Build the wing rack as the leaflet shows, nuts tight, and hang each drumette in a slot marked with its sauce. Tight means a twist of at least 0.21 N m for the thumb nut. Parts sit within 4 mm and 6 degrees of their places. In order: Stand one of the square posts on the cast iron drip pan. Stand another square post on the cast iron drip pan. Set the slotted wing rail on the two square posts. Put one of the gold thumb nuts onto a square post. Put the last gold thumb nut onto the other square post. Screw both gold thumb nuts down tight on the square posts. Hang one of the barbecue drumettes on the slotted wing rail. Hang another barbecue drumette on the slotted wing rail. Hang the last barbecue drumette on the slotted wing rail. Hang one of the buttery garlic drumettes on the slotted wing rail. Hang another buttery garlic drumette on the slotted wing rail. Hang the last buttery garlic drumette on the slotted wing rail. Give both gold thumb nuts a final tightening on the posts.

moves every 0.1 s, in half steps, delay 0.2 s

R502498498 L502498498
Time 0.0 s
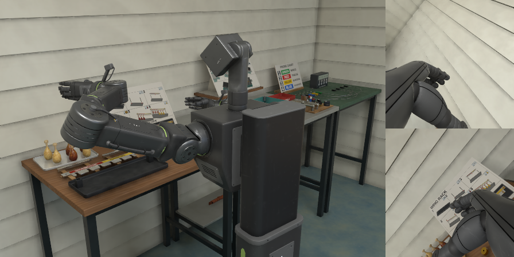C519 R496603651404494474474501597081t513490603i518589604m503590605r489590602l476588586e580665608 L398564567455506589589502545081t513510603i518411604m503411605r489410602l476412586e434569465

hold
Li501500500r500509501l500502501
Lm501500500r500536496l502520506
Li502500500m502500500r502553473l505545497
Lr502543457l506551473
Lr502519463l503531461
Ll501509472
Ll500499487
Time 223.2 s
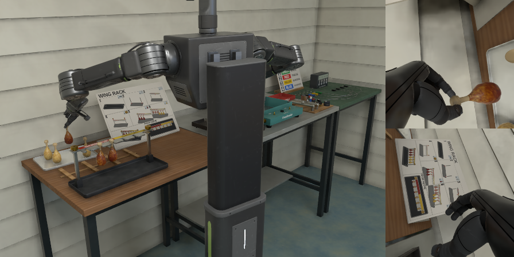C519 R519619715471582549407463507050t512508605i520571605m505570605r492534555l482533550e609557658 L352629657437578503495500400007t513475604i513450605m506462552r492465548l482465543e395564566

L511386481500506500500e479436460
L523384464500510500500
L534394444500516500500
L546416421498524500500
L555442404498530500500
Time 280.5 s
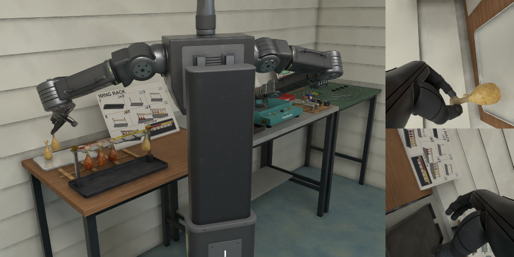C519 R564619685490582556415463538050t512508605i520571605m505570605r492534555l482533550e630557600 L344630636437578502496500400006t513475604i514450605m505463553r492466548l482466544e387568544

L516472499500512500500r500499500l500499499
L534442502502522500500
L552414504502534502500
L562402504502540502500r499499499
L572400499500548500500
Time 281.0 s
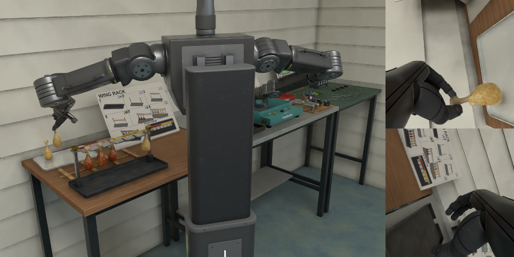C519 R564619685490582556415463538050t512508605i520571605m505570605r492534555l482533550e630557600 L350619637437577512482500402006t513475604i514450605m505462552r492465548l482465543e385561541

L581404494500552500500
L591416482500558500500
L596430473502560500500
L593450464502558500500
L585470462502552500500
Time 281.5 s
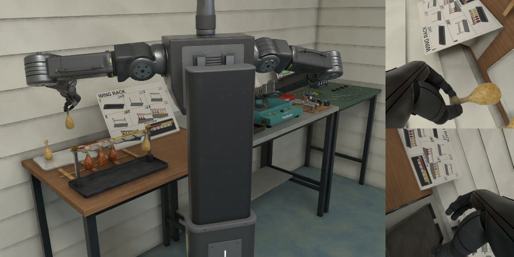C519 R564619685490582556415463538050t512508605i520571605m505570605r492534555l482533550e630557600 L367602636445576534447500415006t513475604i514450605m505462552r491464547l482465543e383542532

L581484462502548500500
L581490460500548500500
L585494456500550500500
L592494450500556498500
L600494447500560498500t502485495r500499500
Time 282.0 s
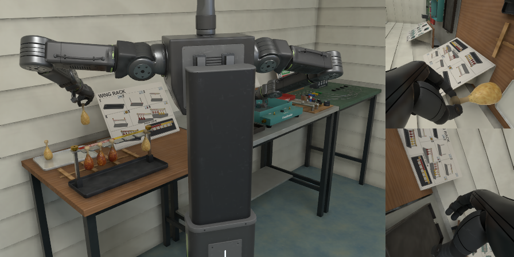C519 R564619685490582556415463538050t512508605i520571605m505570605r492534555l482533550e630557600 L389597627463576554416499445006t513475604i514450605m505462552r491465547l482465543e385532525

L606494443502564500500
L610494442502566500500
L610494442500568500500
L610494442500568500500
L610494444500568500500
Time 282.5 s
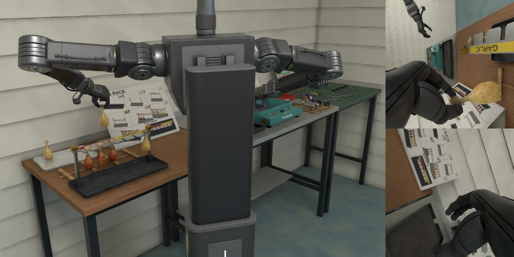C519 R564619684490582556415463538050t512508605i520571605m505570605r492534555l482533550e630557600 L413596615493575566400498491006t514475604i514450605m505462552r491464547l482465543e387532519

L610496444500568500500
L608500446500566500500
L602518449500562500500
L591542454500554500500
L571574465500542500500
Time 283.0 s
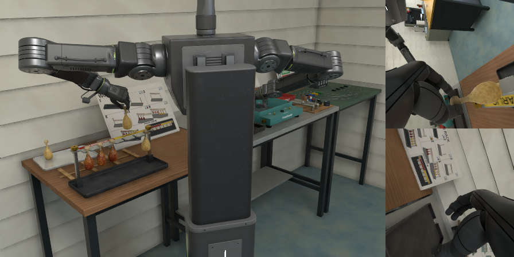C519 R564619684490582556415463538050t512508605i520571605m505570605r492534555l482533550e630557600 L436597604522575563407497536006t514475604i514450605m505462552r491464547l482465543e386534521

L548598477500528500500
L523606494500518500500
L506600506500512500500
L486576521
L476550528
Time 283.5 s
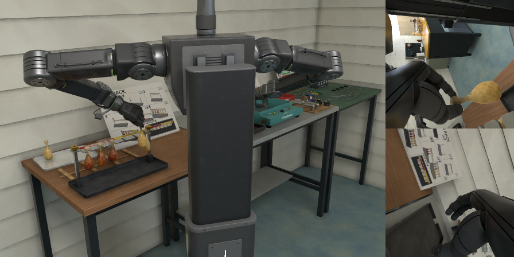C519 R564619685490582556415463538050t512508605i520571605m505570605r492534555l482533550e630557600 L446617600536574556417497556006t514475604i514450605m505462552r491464547l482465543e383547533

L478524523
hold
hold
Lt502489497i500510496
Lt502493499i500506498m500500501
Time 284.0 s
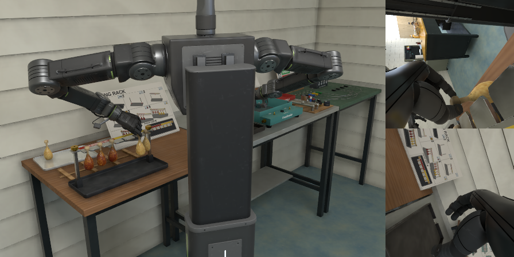C519 R564619685490582556415463538050t512508605i520571605m505570605r492534555l482533550e630557600 L443624604536575556418497557006t514475604i514450605m505462552r491464547l482465543e383552537

L498498500r500500501l500501501
L490500505t500493498m500501502
L481500513500502500500r500501501
L477500518
L476500522
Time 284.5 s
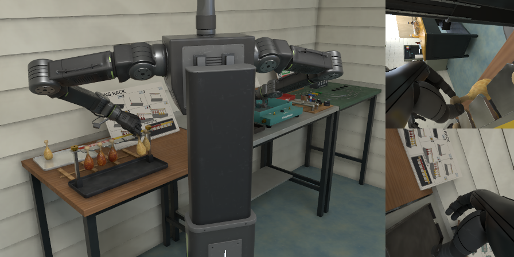C519 R564619684490582556415463538050t512508605i520571605m505570605r492534555l482533550e630557600 L441624606537575556418497557007t515475604i513450605m505463554r491464548l481466544e383552538

L478502521
L485506515t499493498l501500501
L491506507
hold
hold
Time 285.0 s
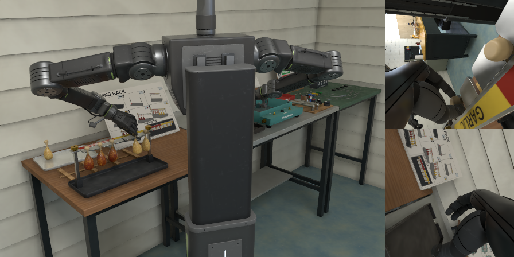C519 R564619685490582556415463538050t512508605i520571605m505570605r492534555l482533550e630557600 L437625610537575555418497558007t515476604i513450605m505463554r491465548l482466544e383554540

hold
Lt499494499i500505499
Lt500498500i500502500
Lt500501500i500500499
Lt500502500i500499500
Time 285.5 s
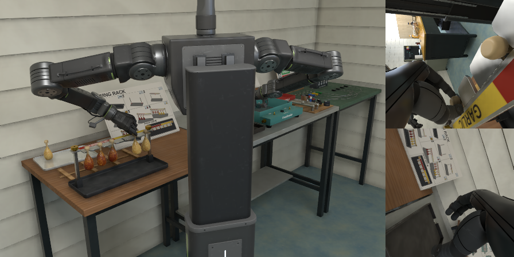C519 R564619684490582556415463538050t512508605i520571605m505570605r492534555l482533550e630557600 L437625610537575556418497558007t514476605i513449606m505463554r491465548l482466544e383554540

Lt500502500i500498500
Lt500502500i500497500
Lt500505500i500493500m500500501r500500501l500500501
Lt499511500i500488500m500502503r500502503l500500502
Lt499512500i500487500m500502504l500500503
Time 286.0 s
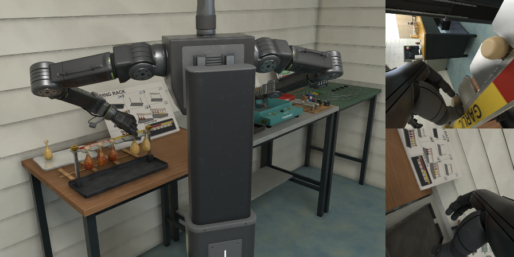C519 R564619684490582556415463538050t512508605i520571605m505570605r492534555l482533550e630557600 L437625610537575556418497558013t514479605i513445605m505463555r491465549l482466545e383554540

Lt499507500i500491500m500500505r500502503
Lt499503500m500499505r500500502
Lr500500502l500500501
Lr500500502l500500501
hold
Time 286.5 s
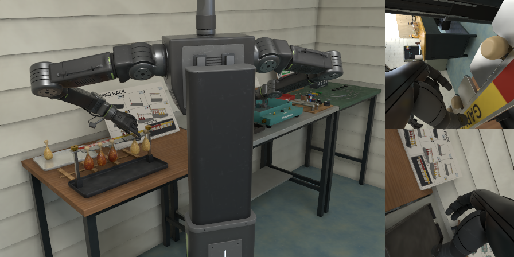C519 R564619685490582556415463538050t512508605i520571605m505570605r492534555l482533550e630557600 L437625610537575556418497558029t513490605i513432606m505464562r492467553l482466548e383554540

Lr500500501
Lr500499501l501501502
Lr500499501
L500498498
hold
